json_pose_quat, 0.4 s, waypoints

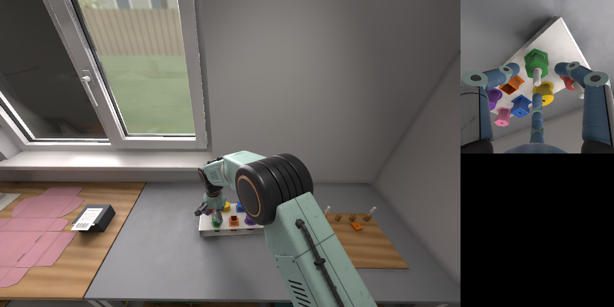R 529 293 129, 4 -2 -100, 91 42 3, 59, tips 0 -38 146, 32 19 147, -32 19 147. Base. Camera 57 213 799, 81 3 -58, 4 -100 0
{"arm": {"position": [0.529, 0.293, 0.129], "rotation": [0.023, 0.538, 0.842, 0.003], "gripper": 0.059, "thumb": [0.000, -0.038, 0.146], "index": [0.032, 0.019, 0.147], "middle": [-0.032, 0.019, 0.147]}, "base": [0.000, 0.000, 0.000]}

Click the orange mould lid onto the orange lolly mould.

{"arm": {"position": [0.529, 0.278, 0.157], "rotation": [0.029, 0.538, 0.842, 0.004], "thumb": [0.000, -0.037, 0.146], "index": [0.032, 0.019, 0.146], "middle": [-0.032, 0.019, 0.146]}}
